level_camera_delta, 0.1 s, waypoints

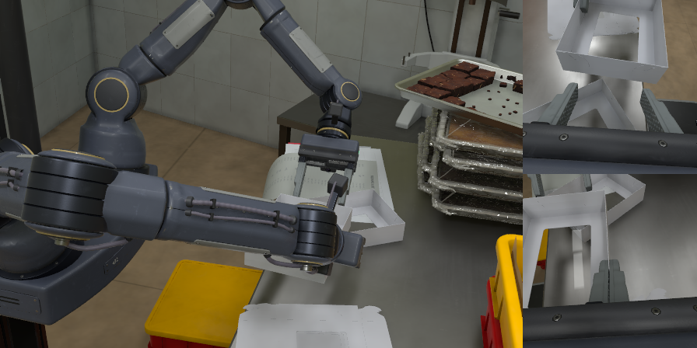R 138 611 895, 27 61 74, 94 0 -34, 0. L 128 615 1077, -22 57 -79, -96 0 27, 75. Camera 708, 1 47 88, 100 -3 0

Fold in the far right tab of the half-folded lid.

R500500500500500500500 L503498505500500500500
